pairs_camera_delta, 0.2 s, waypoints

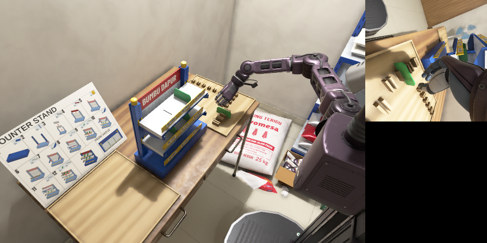R 193 -91 1178, -37 43 82, -48 67 -56, 14, tips 13 26 105, 17 53 105, 4 52 105, -10 53 102, -24 55 92. Base. Camera 873, 0 -70 -72

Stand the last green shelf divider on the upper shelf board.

position x=+0 y=+5 z=+5 rotation rx=+0.1 ry=+0.0 rz=+0.0 grip=-1 thumb thumb_x=+0 thumb_y=+0 thumb_z=+0 index index_x=+0 index_y=+1 index_z=+0 middle middle_x=+0 middle_y=-1 middle_z=+0 ring ring_x=+0 ring_y=+0 ring_z=+0 little little_x=+0 little_y=+0 little_z=+0
